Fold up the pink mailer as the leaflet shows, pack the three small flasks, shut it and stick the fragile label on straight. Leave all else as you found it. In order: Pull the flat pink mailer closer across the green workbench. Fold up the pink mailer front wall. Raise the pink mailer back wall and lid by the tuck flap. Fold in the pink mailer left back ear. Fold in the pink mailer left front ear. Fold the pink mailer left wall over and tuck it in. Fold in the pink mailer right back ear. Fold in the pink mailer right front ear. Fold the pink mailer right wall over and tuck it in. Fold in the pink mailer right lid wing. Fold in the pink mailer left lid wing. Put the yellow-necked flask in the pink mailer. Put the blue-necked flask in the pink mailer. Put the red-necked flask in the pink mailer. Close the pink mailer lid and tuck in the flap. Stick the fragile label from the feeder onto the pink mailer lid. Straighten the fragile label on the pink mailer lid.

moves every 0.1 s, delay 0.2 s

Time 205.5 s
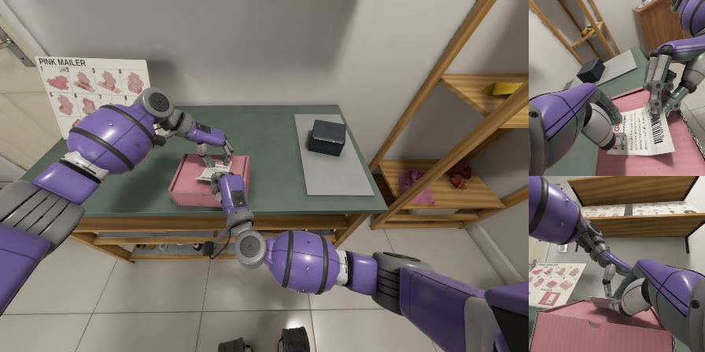C552 R464601326442547567515426565000t516542624i517553625m506545563r490543556e561595262 L464604346504600494403502475023t515472624i521434625m504435624r488433622e414559277 E491552

Rt501502499i500498499 L499506500499500500500t500501501
Rt500499500i500501500 Lm500497502
Rt500498500
Rt500498500i500502500 Lm499496502
Rt500497500i500502500
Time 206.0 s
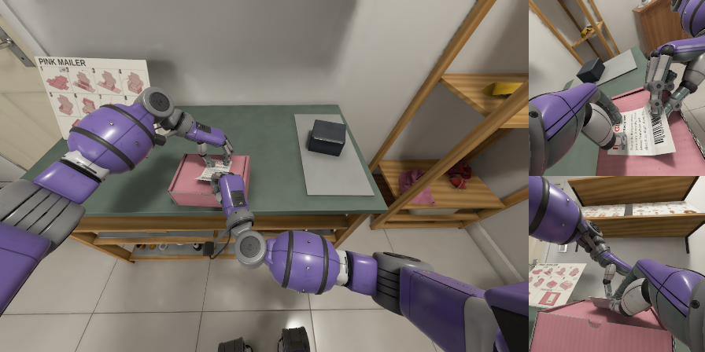C552 R464601326442547567515426565000t516541624i517554625m506545563r490543556e561595262 L464603346504600494403502475023t515472624i521434625m504435625r488433622e414559277 E491552

Rt500492500i499506500m500500502r500499501
Rt500488500i499508500r500499505 Lm499495502
Rt499488500i498507500m500499507r500498506
Rt500491500m500499504r500498506 Lm500495502
Rt500494500m500499506r500499505 Lm500495502
